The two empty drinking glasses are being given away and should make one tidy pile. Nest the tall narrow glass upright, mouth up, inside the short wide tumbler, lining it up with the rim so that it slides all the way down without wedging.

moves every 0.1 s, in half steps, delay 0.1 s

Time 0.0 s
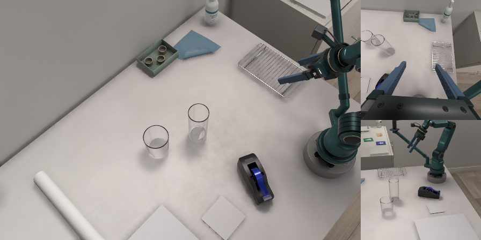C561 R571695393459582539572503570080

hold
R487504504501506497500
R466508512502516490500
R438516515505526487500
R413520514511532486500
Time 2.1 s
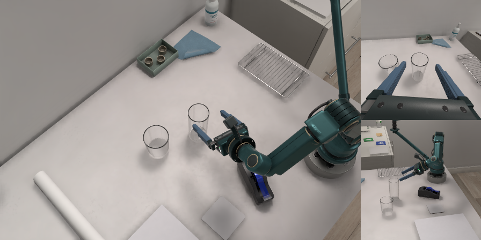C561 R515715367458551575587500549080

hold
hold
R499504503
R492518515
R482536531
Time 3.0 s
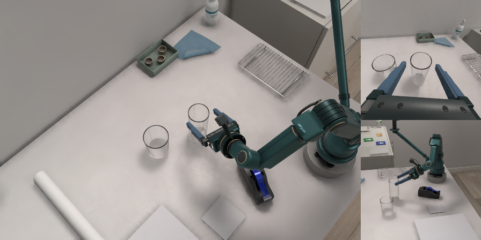C561 R509726376458551575587500549080

R476554546
R481540534
R489524519
R494512510
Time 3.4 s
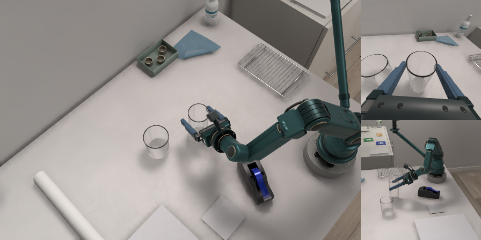C561 R506733382458551575587500549080

hold
R501502502500500500478
hold
hold
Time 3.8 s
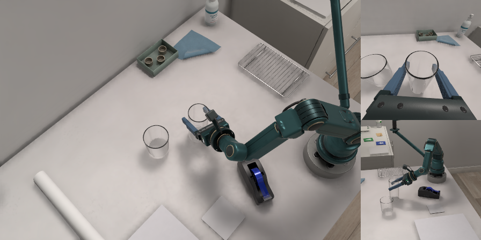C561 R505734383458551575587500549063

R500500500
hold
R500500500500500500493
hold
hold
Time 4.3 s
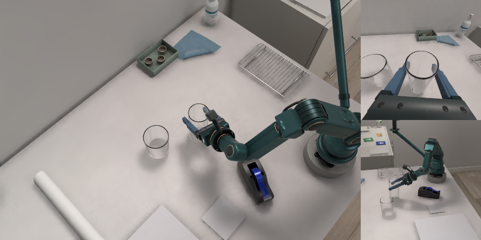C561 R505734383458551575587500549063

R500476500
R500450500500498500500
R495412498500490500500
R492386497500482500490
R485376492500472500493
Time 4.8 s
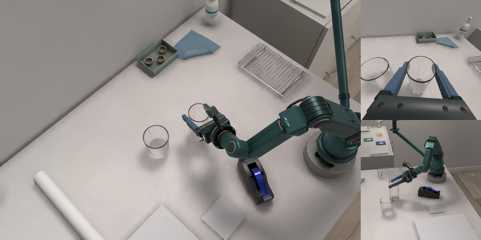C561 R505726383456552573586500551064

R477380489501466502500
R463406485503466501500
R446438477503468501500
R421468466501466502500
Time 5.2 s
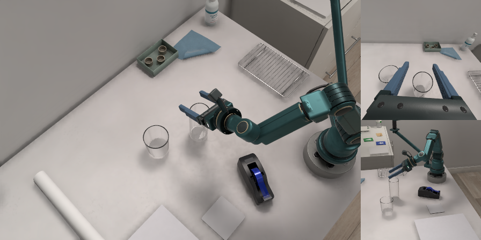C561 R501708381444552565576500565064

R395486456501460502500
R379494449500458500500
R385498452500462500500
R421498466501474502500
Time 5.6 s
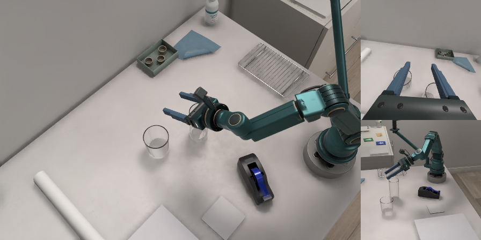C561 R485705374432552552561499579057

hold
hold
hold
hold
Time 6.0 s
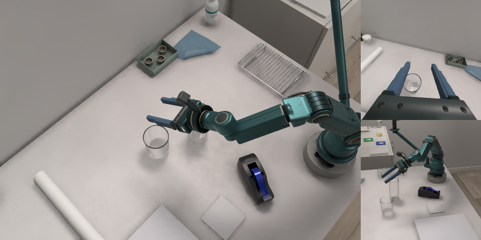C561 R478705371428551546554500584057

R504500500500500500523
R530502494500506500500
R560502486500512500500
R594506478500522500500
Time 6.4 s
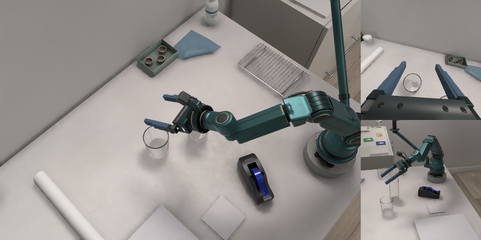C561 R480705370428551547555500584080

R618510477500530500500
R634516478500536500500
R640520482500540500500
R631530489500538500500
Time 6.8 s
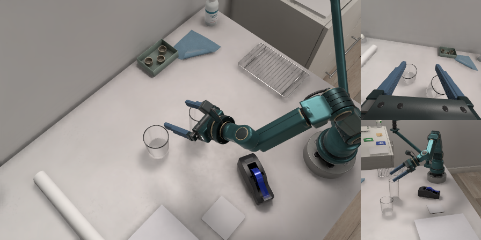C561 R498707367436551558567500574080

R613538498499534498500
R579544510499526498500
R546544520499518498500
R520532517499512498500
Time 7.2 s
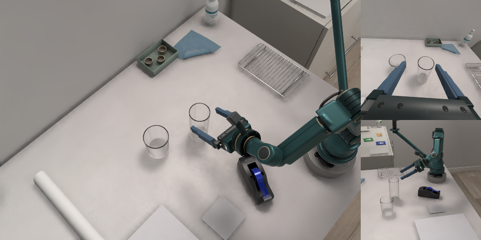C561 R514713366447551568579500562080

hold
R502508504
hold
hold
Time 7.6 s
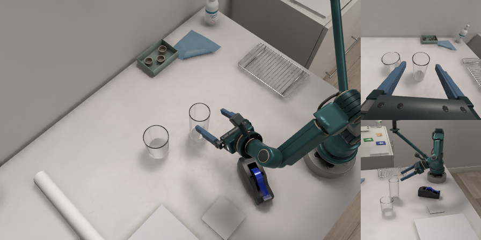C561 R516716368450551569581500559080

hold
R489518514
R478536529
R466558548
R460572558
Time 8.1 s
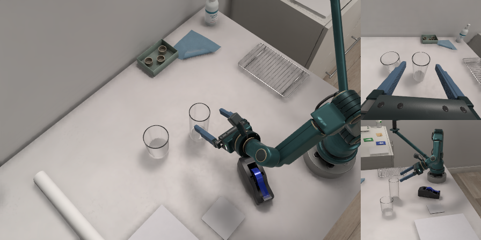C561 R514719371450552569581500559080

R460574558
R463568552
R471552541
R479540530
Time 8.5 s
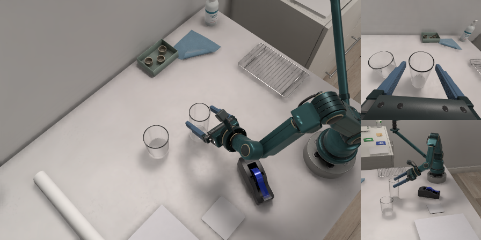C561 R508730380450552570581500558080

R487524518
R494512510
R497504504
R500502500500500500478
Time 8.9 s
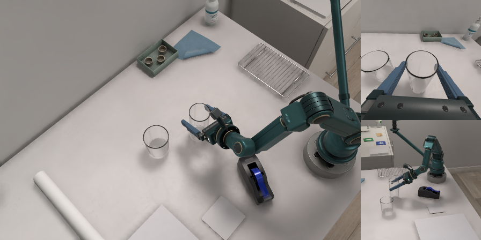C561 R505734383450552569581500559080

hold
R500500500
hold
hold
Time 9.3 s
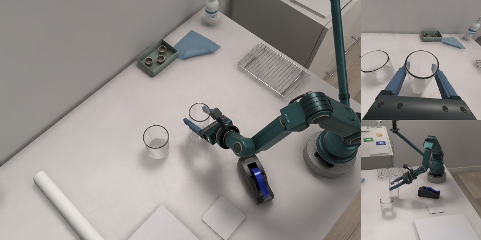C561 R505734383450552569581500559062

R500500500500500500494
hold
hold
R500476500
R500450500500498500500
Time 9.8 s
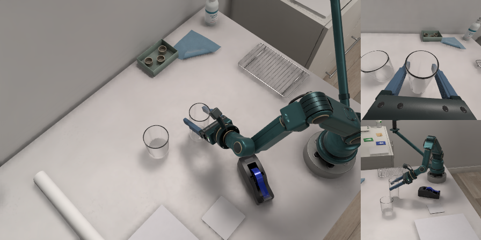C561 R505734383450552569581500559062

R496412497500492500500
R493384495500486500500
R485372492501480502500
R477376489501474502500
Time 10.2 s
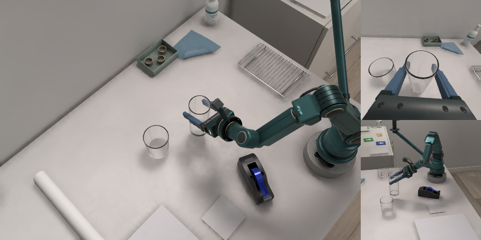C561 R505718382446552566577500564062

R461406484501474502500
R445436478501474502500
R419466467501472502500
R395484456501470502500
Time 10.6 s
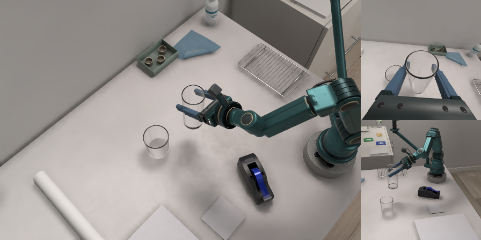C561 R498706380438552559569500573062

R379494449501468502500
R373496447501468502500
R387498451501472502500
R409498460501480502500
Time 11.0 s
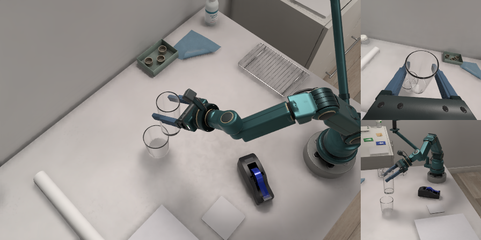C561 R478705371428552546554500584062

R442498473501486502500
hold
hold
hold
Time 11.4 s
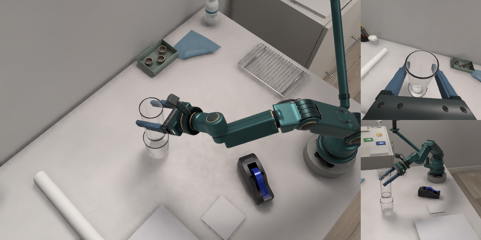C561 R470705368425551542549500587062

hold
R500500500
R500502500
R500518500
R500536500
R500554500
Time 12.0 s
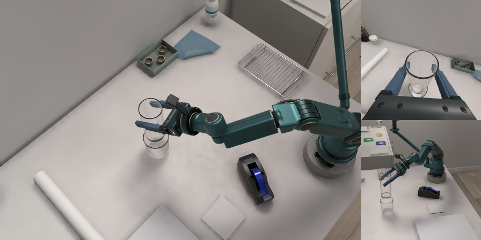C561 R470707368425551542549500587062

R501564502499500498500
R502570499
R502572499
R502572499
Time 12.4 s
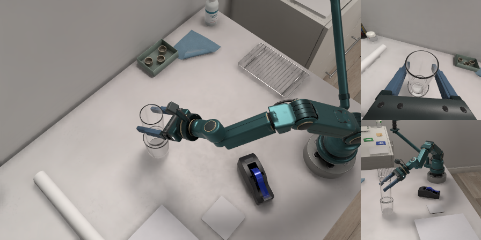C561 R470717368425551542549500587062

R502570499
R502558499
R502544499
R502532499
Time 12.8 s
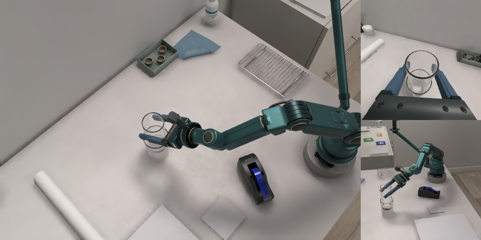C561 R470727368425551542549500587062

R500524500
R500516500
hold
hold
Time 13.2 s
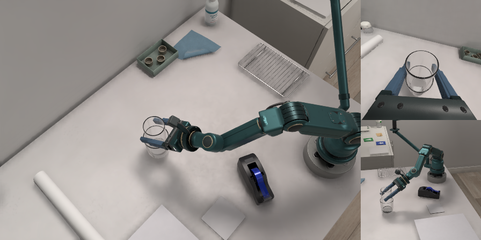C561 R470731368425552542549500587062

hold
hold
R500502500500500500518
hold
hold
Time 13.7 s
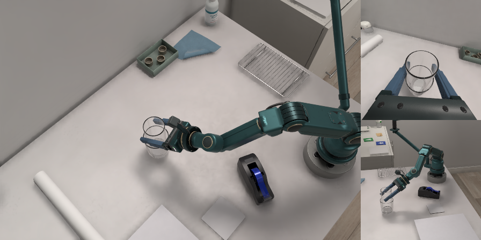C561 R470731368425552542549500587080

hold
R509492496
R526476485
R545456473
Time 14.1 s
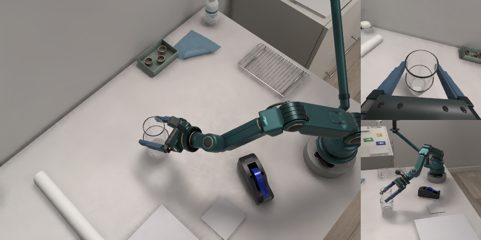C561 R471731367425552542549500587080

R563438464
R572424460
R575416458
R573414462
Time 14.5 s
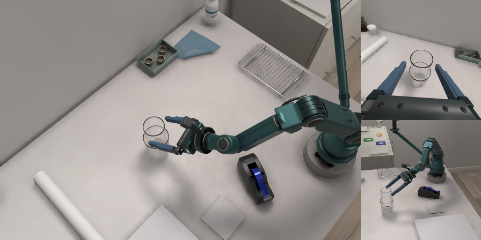C561 R482719361425551542549500587080

R564420466
R549436473
hold
R514482493
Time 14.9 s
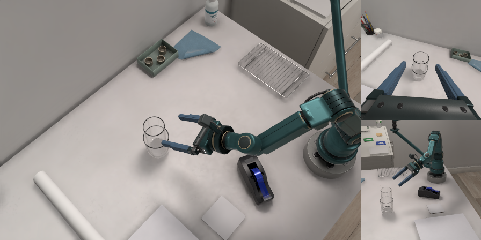C561 R490708356425551542549500587080

hold
hold
hold
hold
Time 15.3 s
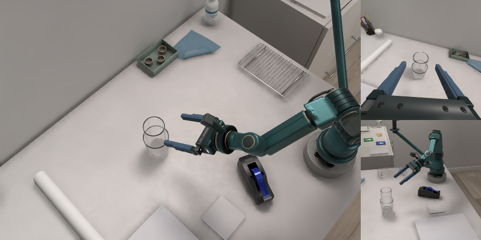C561 R491707356425552542549500587080

hold
hold
hold
hold
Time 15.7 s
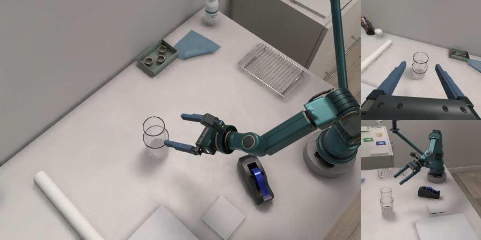C561 R491707356425552542549500587080

hold
hold
hold
hold
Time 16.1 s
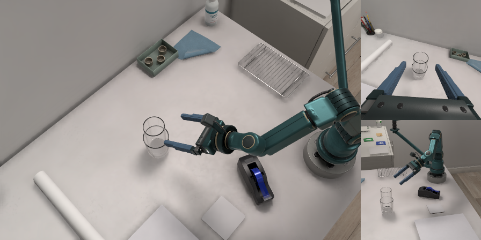C561 R491707356425552542549500587080

done
